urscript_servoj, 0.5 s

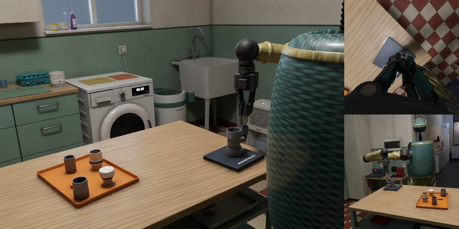R joints 136 93 57 139 98 100 -47, 432 -420 189, 0 0 -100, -100 -8 0, 15. Torso joints 616. Base. Camera -34 770 561, 54 -79 -29, -83 -55 -4
servoj([2.3675, 1.6246, 0.9972, 2.4276, 1.7154, 1.7461, -0.8279])
rq_move(221)
set_torso([0.616])
set_base([0.000, 0.000, 0.0000])

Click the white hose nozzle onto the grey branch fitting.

servoj([2.3383, 1.6355, 0.9633, 2.4315, 1.6639, 1.7088, -0.8378])
rq_move(252)
set_base([0.000, 0.000, 0.0002])
